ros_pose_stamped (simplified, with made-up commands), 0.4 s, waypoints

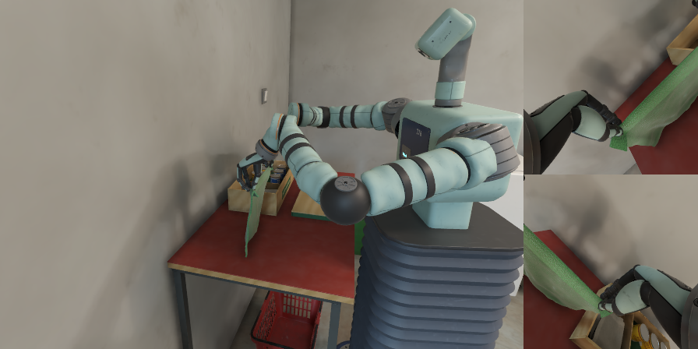R 501 -158 234, 1 0 -100, 98 -20 1, 0, tips 13 30 105, 18 43 106, 4 44 106. L 542 51 233, 0 0 -100, -98 20 0, 0, tips 12 -30 105, 18 -42 106, 4 -41 105. Base. Camera 442 850 564, 8 -94 -34, -100 -8 0
right_pose: {position: {x: 0.5012, y: -0.1584, z: 0.2342}, orientation: {x: 0.775, y: 0.632, z: 0.003, w: 0.002}}
right_gripper: {position: 0.0005}
right_thumb: {thumb_x: 0.0128, thumb_y: 0.0304, thumb_z: 0.1055}
right_index: {index_x: 0.0181, index_y: 0.0433, index_z: 0.1059}
right_middle: {middle_x: 0.0043, middle_y: 0.0436, middle_z: 0.1057}
left_pose: {position: {x: 0.5420, y: 0.0506, z: 0.2327}, orientation: {x: -0.633, y: 0.774, z: -0.002, w: 0.001}}
left_gripper: {position: 0.0000}
left_thumb: {thumb_x: 0.0123, thumb_y: -0.0303, thumb_z: 0.1053}
left_index: {index_x: 0.0183, index_y: -0.0424, index_z: 0.1056}
left_middle: {middle_x: 0.0039, middle_y: -0.0414, middle_z: 0.1052}
base: {forward: 0.0000, left: 0.0000, turn_left: 0.000}

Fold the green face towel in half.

right_pose: {position: {x: 0.4531, y: -0.1498, z: 0.1878}, orientation: {x: 0.775, y: 0.632, z: 0.001, w: 0.001}}
right_gripper: {position: 0.0000}
right_thumb: {thumb_x: 0.0181, thumb_y: 0.0716, thumb_z: 0.0808}
right_index: {index_x: 0.0146, index_y: 0.0157, index_z: 0.0896}
right_middle: {middle_x: 0.0042, middle_y: 0.0300, middle_z: 0.0977}
left_pose: {position: {x: 0.4943, y: 0.0613, z: 0.1866}, orientation: {x: -0.632, y: 0.775, z: 0.001, w: 0.000}}
left_thumb: {thumb_x: 0.0186, thumb_y: -0.0703, thumb_z: 0.0815}
left_index: {index_x: 0.0146, index_y: -0.0164, index_z: 0.0902}
left_middle: {middle_x: 0.0043, middle_y: -0.0284, middle_z: 0.0974}
